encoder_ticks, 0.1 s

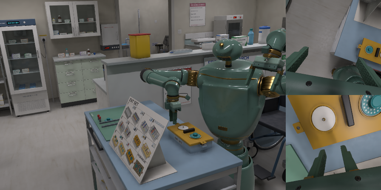R joints 115 45 -97 117 132 -107 140, 456 -180 122, 1 0 -100, 56 83 0, 34. L joints 143 58 -84 105 151 -121 73, 477 262 388, 41 -18 -89, -38 -93 1, 110. Torso joints 231. Base. Camera 1574 504 679, -75 -60 -29, -61 79 -5
3359,2563,947,3384,3550,835,3636,34,3675,2703,1088,3241,3771,669,2873,110,231,0,0,2048

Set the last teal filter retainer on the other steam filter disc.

3345,2685,959,3395,3552,792,3476,34,3675,2703,1087,3241,3771,668,2874,110,231,0,0,2048
